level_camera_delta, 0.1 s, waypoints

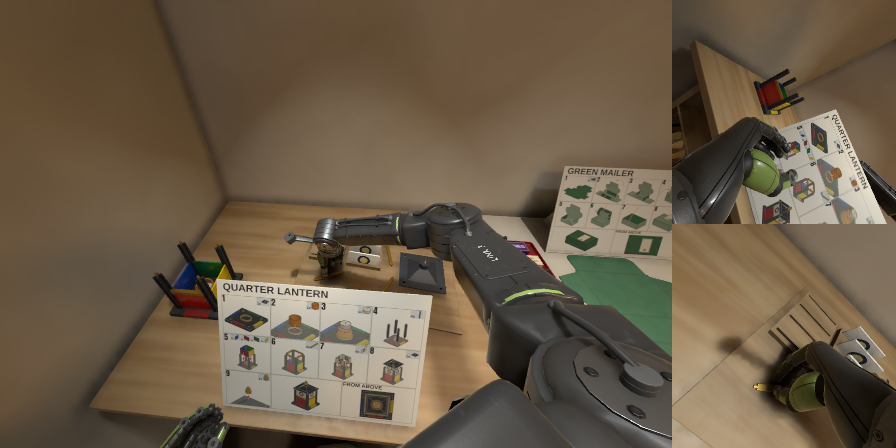R -34 655 504, -2 96 -28, 6 28 96, 3, tips 16 39 124, 24 57 125, 6 57 125, -10 40 67, -21 39 60. L -203 529 96, 62 -8 78, 75 -26 -61, 26, tips 15 -27 124, 21 -67 125, 4 -67 126, -12 -68 122, -27 -70 109. Base. Camera 680, 0 66 75, 100 0 0

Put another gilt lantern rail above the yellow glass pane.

R499501501501500500497t505504499i500500500m500499500r500500500l501500500 L499500502500500500499t500500500i500500500m500500500r500501500l500500500 B500500500
